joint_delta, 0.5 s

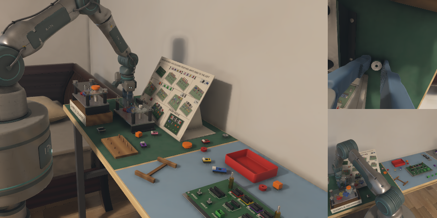R joints -49 55 86 7 36 25, 437 490 812, -3 9 -100, -30 95 9, 30. Torso joints 199. Base. Camera 467 -1031 1363, 10 93 -35, 99 -9 5

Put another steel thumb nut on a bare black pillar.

R502500502500499498485 B500500500
